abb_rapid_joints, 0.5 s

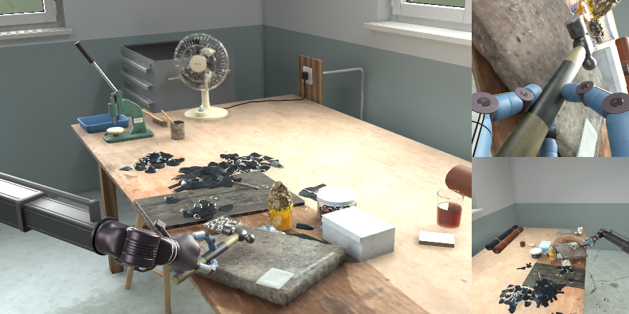R joints 61 231 223 62 -90 -30, 676 -672 826, 77 44 -47, 63 -64 44, 21, tips 0 -18 146, 18 11 147, -15 5 146. Torso joints 463. Camera 206 -1915 1520, 38 87 -32, 91 -41 -3
MoveAbsJ [60.7,231.3,222.6,61.8,-90.3,-30.1], vmax, fine, tool0;
g_MoveTo 20.8;
Set_thumb [0.0,-18.2,146.1];
Set_index [17.9,11.2,146.5];
Set_middle [-15.0,5.2,146.1];
Set_torso [463.0];

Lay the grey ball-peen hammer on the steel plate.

MoveAbsJ [60.0,220.1,211.6,62.8,-88.0,-28.6], vmax, fine, tool0;
g_MoveTo 18.0;
Set_thumb [-2.0,10.8,128.1];
Set_index [-13.1,-11.9,121.5];
Set_middle [20.1,-9.8,119.1];
